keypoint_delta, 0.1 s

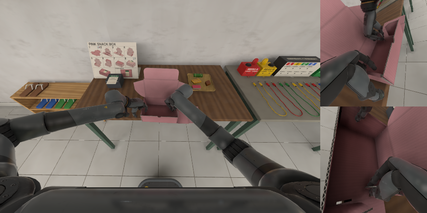R 84 615 473, 23 97 -2, -74 19 65, 0, tips 10 32 123, 23 43 122, 6 45 64, -14 43 55. L -126 576 413, 2 100 2, -76 3 -65, 36, tips 17 -9 124, 26 -79 125, 6 -43 75, -13 -40 66. Base. Head 0 52. Camera 1426, 0 78 63, 100 0 0

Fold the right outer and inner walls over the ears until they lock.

R504515504500499493500500493t509524492i500487493m500500500r500499502 L500502510501500508503500491t500497500i500505500m500500500r500500500 B500500500
